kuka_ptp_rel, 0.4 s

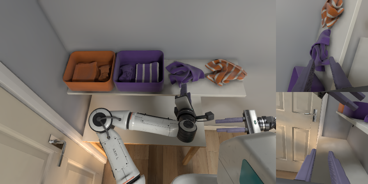R joints 51 67 -68 108 -29 49 -90, 404 -94 1030, 1 97 -24, 100 -1 0, 32. L joints 105 35 -91 133 -140 90 31, 515 73 1174, 90 -11 -43, -43 -41 -80, 39. Torso joints 404. Base. Camera 61 202 1923, 51 11 -86, 6 -99 -8

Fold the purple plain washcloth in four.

R: PTP_REL {A1 0.06, A2 0.03, A3 0.02, A4 0.04, A5 0.01, A6 0.01, A7 0.07}
L: PTP_REL {A1 -1.31, A2 0.18, A3 4.36, A4 -3.27, A5 5.63, A6 1.06, A7 9.83}
L: GRIP(42.8)
